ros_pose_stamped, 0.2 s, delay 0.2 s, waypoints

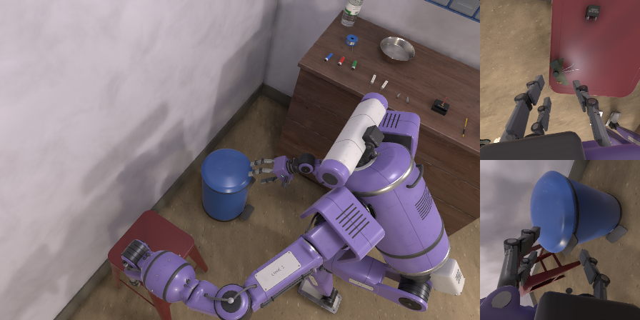R 533 -86 413, 69 34 -64, -62 -18 -76, 88. L 623 562 514, 0 0 -100, 31 -95 0, 56. Camera 247 722 1853, 23 -48 -84, -84 -54 8
right_pose: {position: {x: 0.5329, y: -0.0864, z: 0.4131}, orientation: {x: -0.741, y: 0.521, z: -0.204, w: 0.371}}
right_gripper: {position: 0.0879}
left_pose: {position: {x: 0.6231, y: 0.5617, z: 0.5138}, orientation: {x: -0.988, y: -0.155, z: -0.001, w: 0.001}}
left_gripper: {position: 0.0557}

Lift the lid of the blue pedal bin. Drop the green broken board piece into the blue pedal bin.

right_pose: {position: {x: 0.5342, y: -0.0867, z: 0.4135}, orientation: {x: -0.742, y: 0.521, z: -0.204, w: 0.370}}
left_pose: {position: {x: 0.6234, y: 0.5625, z: 0.5140}, orientation: {x: -0.988, y: -0.155, z: -0.001, w: 0.001}}
